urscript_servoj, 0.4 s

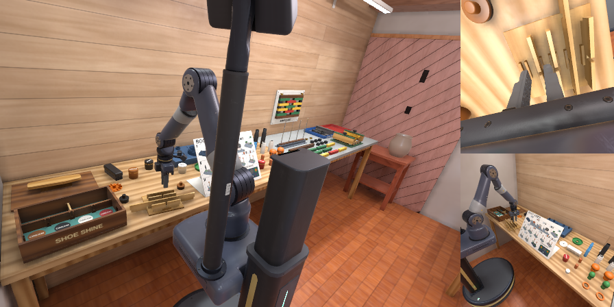R joints -9 40 99 0 41 -74, 464 65 85, 0 0 -100, -99 13 0, 22. Torso joints 505. Base. Camera -440 472 688, 69 -61 -39, -61 -78 12
servoj([-0.1570, 0.6956, 1.7283, 0.0046, 0.7165, -1.2873])
rq_move(205)
set_torso([0.505])
set_base([0.000, 0.000, 0.0000])

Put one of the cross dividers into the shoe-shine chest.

servoj([-0.1737, 0.7130, 1.7245, 0.0045, 0.7029, -1.2700])
set_base([0.000, 0.000, 0.0001])
